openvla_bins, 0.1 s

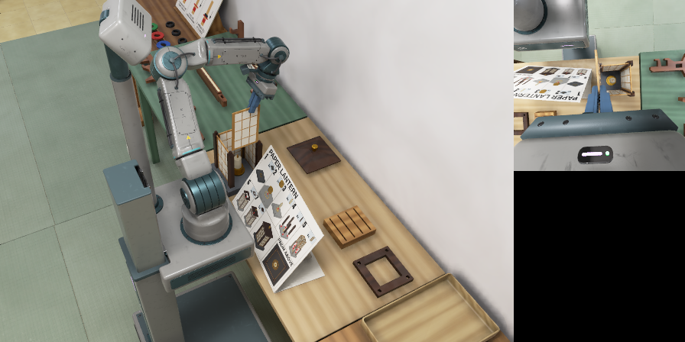R -19 -215 1684, -36 75 55, -49 -65 58, 3. Base. Camera 1498, 2 -67 -74

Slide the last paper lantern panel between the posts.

128 129 130 128 128 128 0 128 128 128
